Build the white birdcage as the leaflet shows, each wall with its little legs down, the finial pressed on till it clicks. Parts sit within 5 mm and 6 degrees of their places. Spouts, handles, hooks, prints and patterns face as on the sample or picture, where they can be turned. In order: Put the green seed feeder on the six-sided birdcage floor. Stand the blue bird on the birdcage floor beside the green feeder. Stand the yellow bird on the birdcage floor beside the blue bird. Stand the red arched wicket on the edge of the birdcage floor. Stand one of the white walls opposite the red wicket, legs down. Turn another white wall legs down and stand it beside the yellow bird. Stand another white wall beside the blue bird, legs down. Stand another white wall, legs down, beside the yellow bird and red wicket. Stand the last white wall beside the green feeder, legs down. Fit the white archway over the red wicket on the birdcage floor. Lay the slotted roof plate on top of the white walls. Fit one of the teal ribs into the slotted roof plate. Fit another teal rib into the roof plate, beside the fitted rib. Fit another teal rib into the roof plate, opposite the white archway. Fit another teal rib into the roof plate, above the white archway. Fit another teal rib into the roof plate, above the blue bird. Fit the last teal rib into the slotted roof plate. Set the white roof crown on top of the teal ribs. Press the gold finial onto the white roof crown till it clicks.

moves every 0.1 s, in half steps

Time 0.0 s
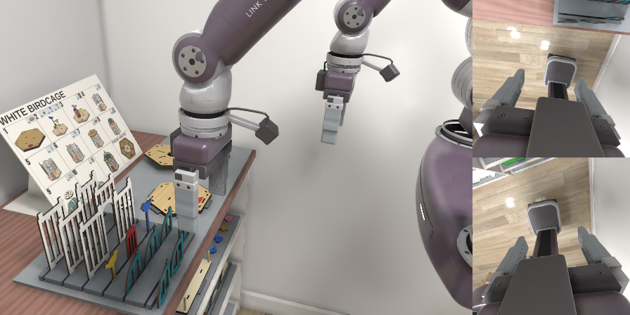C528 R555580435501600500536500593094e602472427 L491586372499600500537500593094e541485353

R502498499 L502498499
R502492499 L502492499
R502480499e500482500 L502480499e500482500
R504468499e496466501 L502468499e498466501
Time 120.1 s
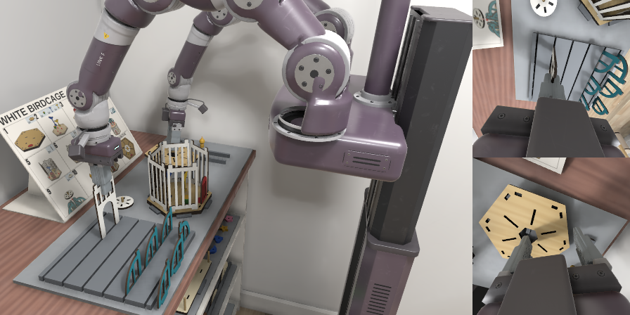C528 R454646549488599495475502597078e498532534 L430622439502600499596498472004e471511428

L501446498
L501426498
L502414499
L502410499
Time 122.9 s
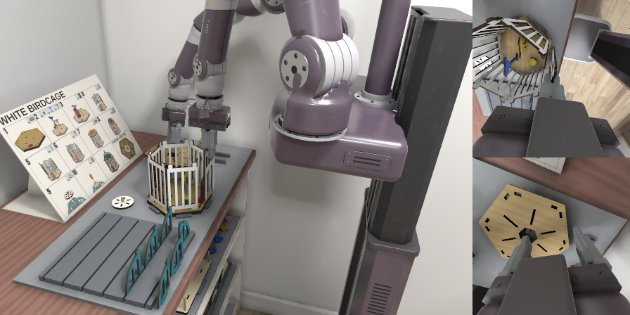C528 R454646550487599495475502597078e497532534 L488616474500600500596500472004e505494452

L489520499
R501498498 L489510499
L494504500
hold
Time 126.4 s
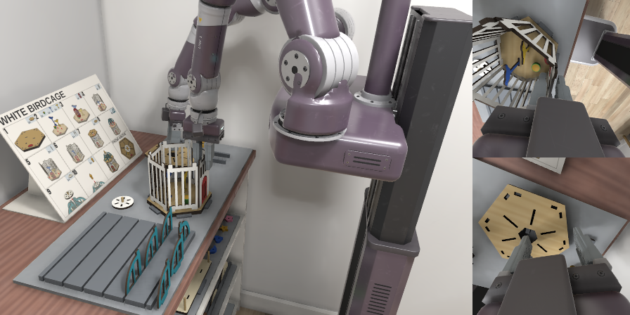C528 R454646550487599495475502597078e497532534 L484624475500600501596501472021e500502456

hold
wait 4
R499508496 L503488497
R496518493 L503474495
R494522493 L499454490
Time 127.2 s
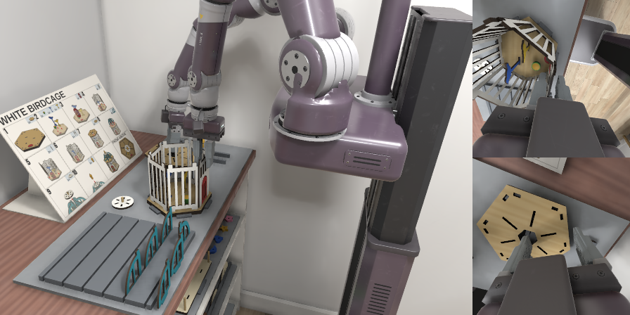C528 R454648549488599494475502597078e497534534 L485621475500600501596501472021e501499455

R496522495500500500460 L496440478
R499512496500500500460 L492446450
R501502496500500500460 L487462423
R503500495500500500460 L484486405
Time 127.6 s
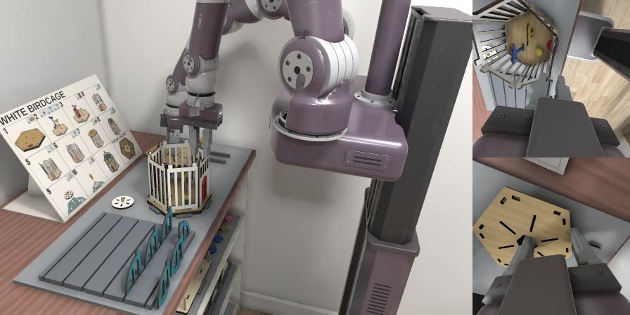C528 R453651549488599494475503597068e496538534 L483610465499600501596501472021e502489445

R503500495500500500460 L482506399
R501500498500500500460 L482516397
L482520399
L485536409498500499500
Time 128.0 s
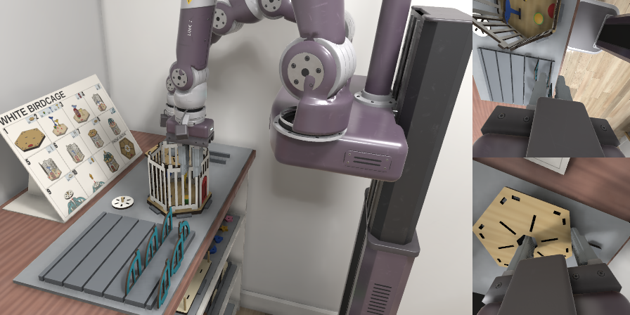C528 R453651549488599494475503597068e496538534 L478613443500600501596501472021e496489433

R501500498502500499500 L489552424
L492562448
L498566469
L502552485
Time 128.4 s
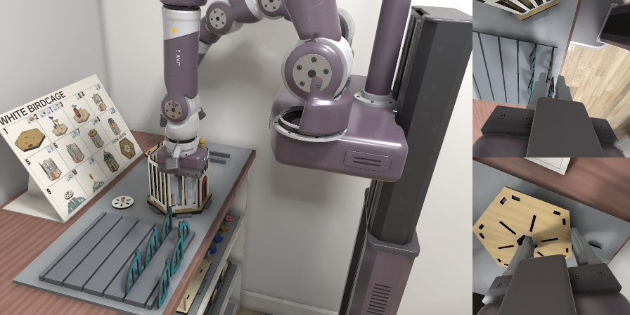C528 R453651548488599494475503597068e496537534 L476626432501600500596499472021e486500428

L503532495
L502514499
L502504499
hold
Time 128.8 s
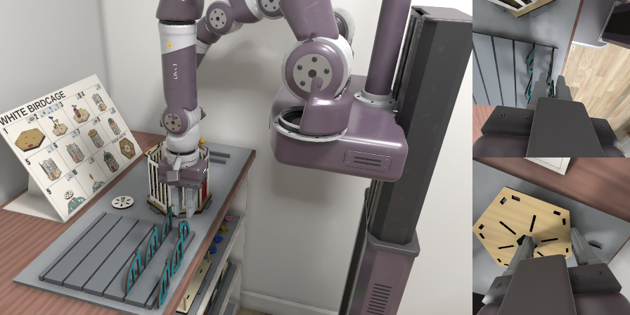C528 R453651548488599494475503597068e496538534 L476631431500600500596500472021e484504429

hold
hold
hold
hold
L500498500
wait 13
R502488499
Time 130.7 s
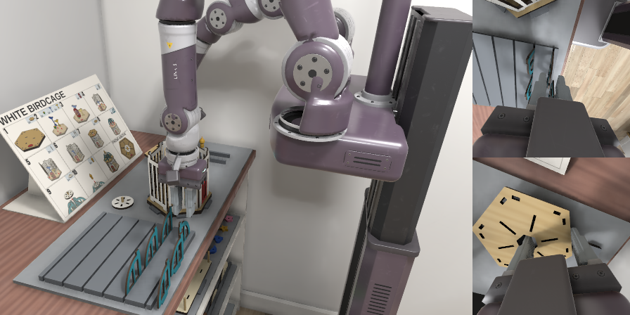C528 R453651548488599494475503597068e496538534 L476631431500600500596500472021e484504429

R502474499
R501448498
R501428498
R502414499
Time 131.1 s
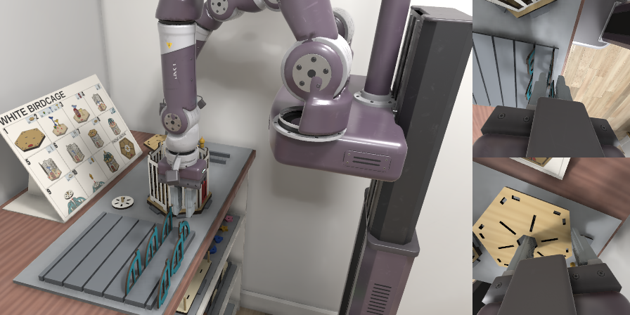C528 R453639548488599495475502597068e497528533 L476631431500600500596500472021e484504429

R504410499
R503410495
R503412489
R508418471499500498500
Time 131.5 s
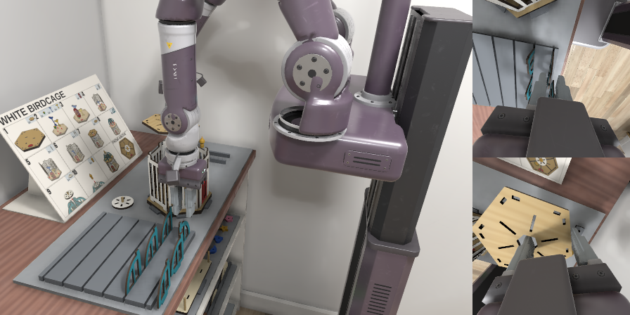C528 R453620547488599495475502597068e501512531 L476631432500600500596500472021e484504429

R515428450501500496500
R519446426503500495500
R522466407502500493500
R526480397500500494500
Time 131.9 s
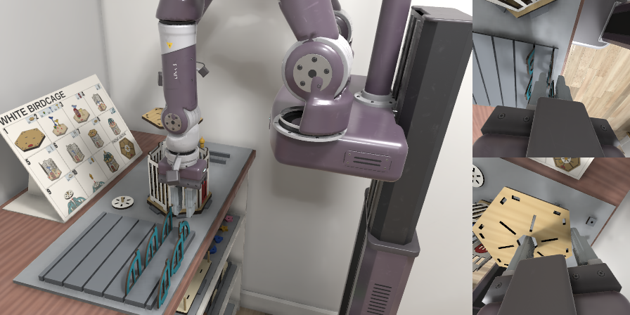C528 R457611530491600497475501597068e504500520 L476631431500600500596500472021e484504429

R526486397500500494500
R526488397500500494500
R527488395500500494500
R527488395500500494500
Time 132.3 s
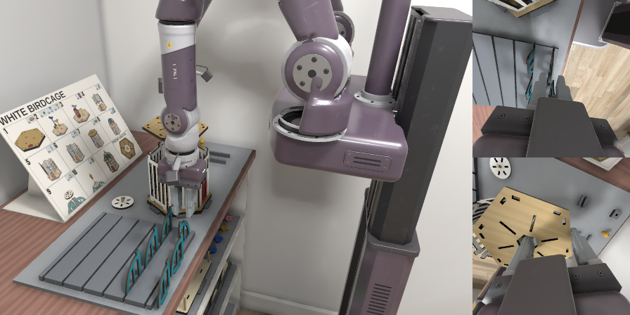C528 R463608508495600499475500597068e506495507 L476631431500600500596500472021e484504429

R526490399502500493500
R523498413500500494500
R519506433498500494500
R511516464
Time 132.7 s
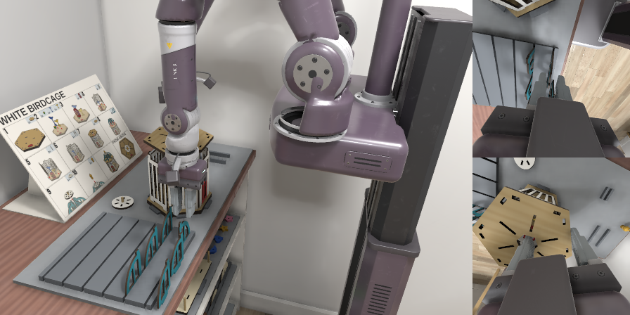C528 R467609491500600500475500597068e506494495 L476631431500600500596500472021e484504429

R504520486
R503520497
R502514501
R502506501
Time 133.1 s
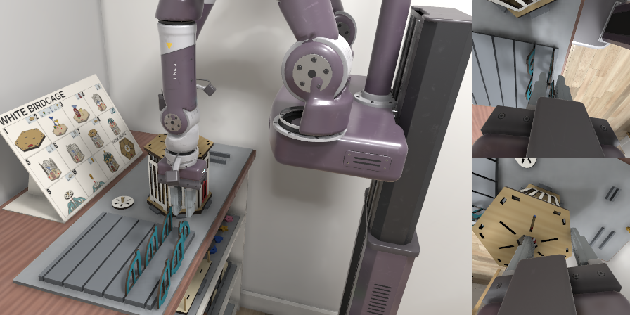C528 R467613490500600500476500597068e505497494 L476631431500600500596500472021e484504429

hold
hold
hold
hold
hold
hold
R502498499
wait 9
R500500500
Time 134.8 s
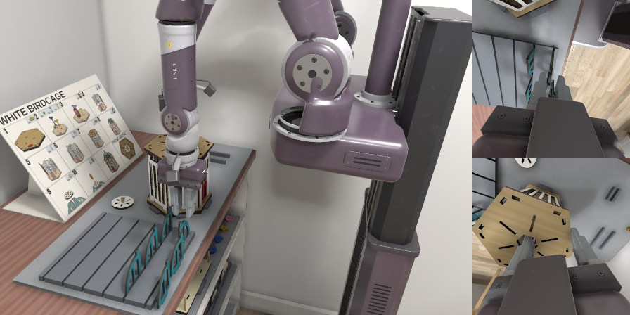C528 R467613490500600500476500597068e504497494 L476631431500600500596500472021e484504429

R500504500502498499500
R500506500
R500504500
R500502500
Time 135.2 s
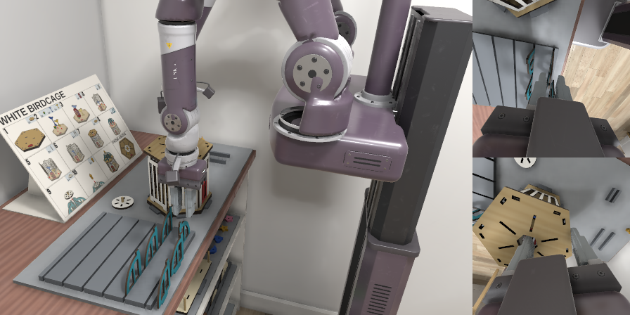C528 R466615490500600501475499597068e503498494 L476631431500600500596500472021e484504429

hold
hold
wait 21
R502500499501498502500
R502502499
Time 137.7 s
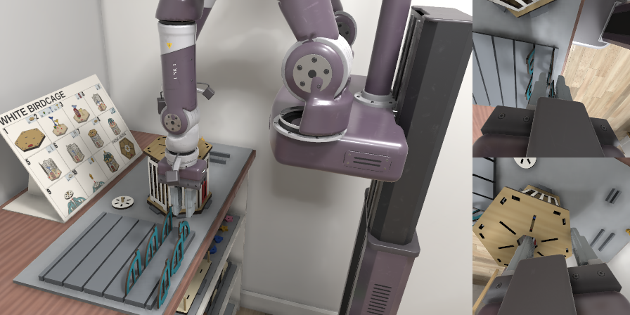C528 R466615490500600501474499597068e503499494 L476631431500600500596500472021e484504429

R504502499500500500500
R504504499
R502504501
R502504501
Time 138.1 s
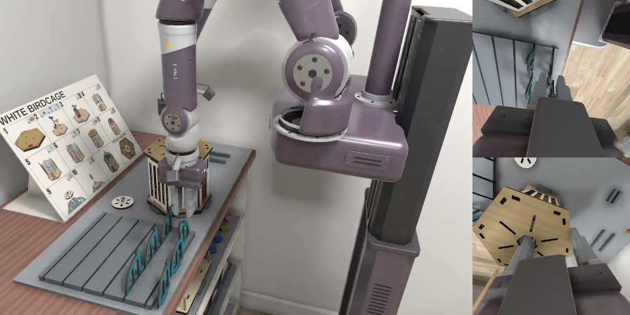C528 R466616490500600501474499597068e503499494 L476631431500600500596500472021e484504429

hold
hold
hold
hold
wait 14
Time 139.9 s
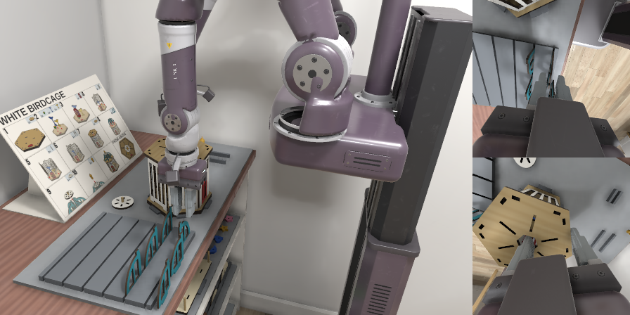C528 R466617490500600501474499597068e503500494 L476631431500600500596500472021e484504429

hold
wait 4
R502504499
R502510499
R502512499502500499500
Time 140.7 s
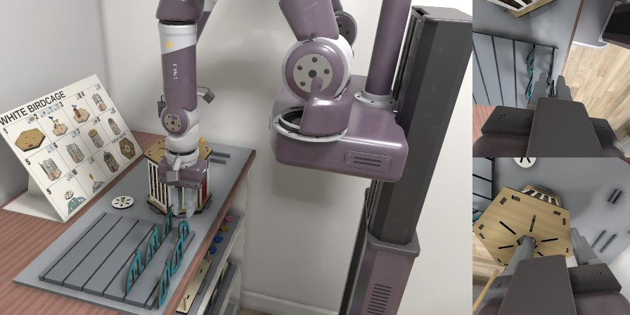C528 R466618490500600501474499597068e502500494 L476631431500600500596500472021e484504429

R502512499
hold
hold
R504502501
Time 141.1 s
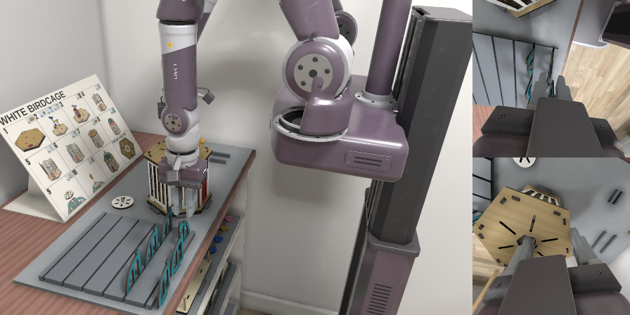C528 R466618490500600501474499597068e502501494 L476631431500600500596500472021e484504429

R504498499
hold
hold
hold
hold
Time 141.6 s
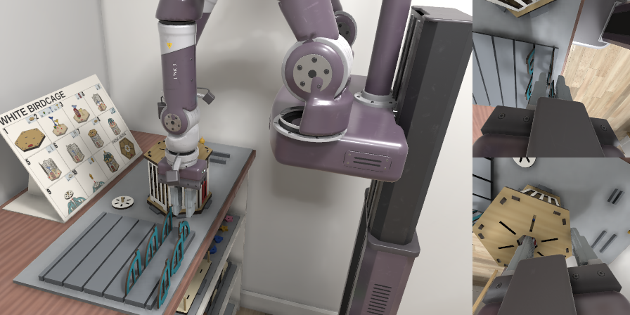C528 R466618490500600502474499597068e502501493 L476631431500600500596500472021e484504429

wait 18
R502498501500500500510
hold
hold
hold
hold
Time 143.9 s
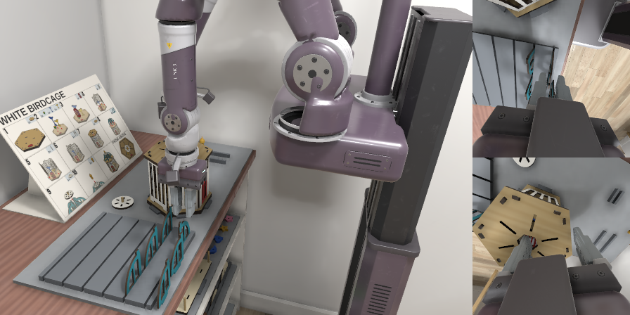C528 R466618490500600502474499597078e502501493 L476631431500600500596500472021e484504429

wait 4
R502500501
hold
hold
R502496499 L502502499
R502488499 L502510499
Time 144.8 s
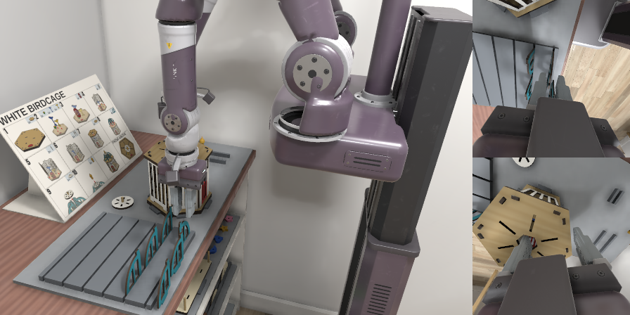C528 R466618490500600502474499597078e502501493 L476631431500600500596500472021e484505429

R503478503500500500496 L502520499501500502500
R509466518e507490502 L500532500e475530507
R518456536500500500490e511486509 L500538500e467538509
R529454558e516480514 L502534499e477534506
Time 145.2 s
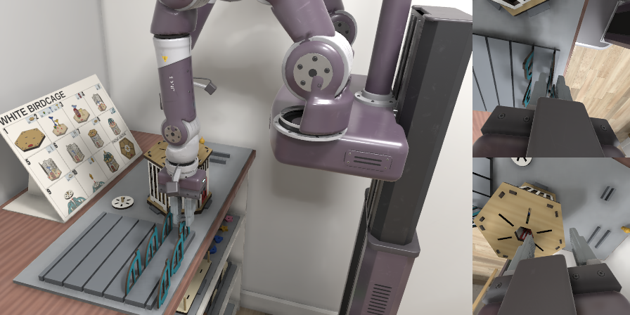C528 R468612494500600502474498597065e506495496 L476638431500600500596500472021e479511430

R537456575498502501492 L502524499501500502480
R541454582 L504512501
R539456582500500500491
R539458581
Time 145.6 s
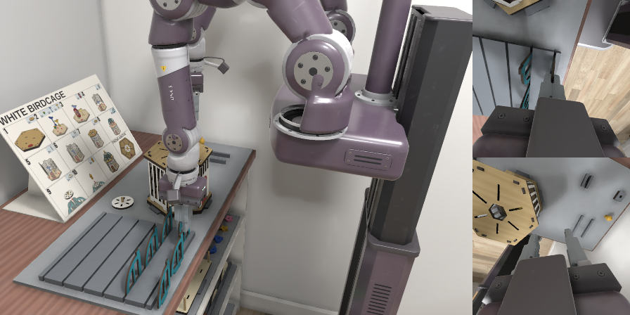C528 R476602511499600500475500597048e514486506 L476641431499600500596501472004e478514431

R536458579502502499494
R532462572
R529468560
R522478542499500498500
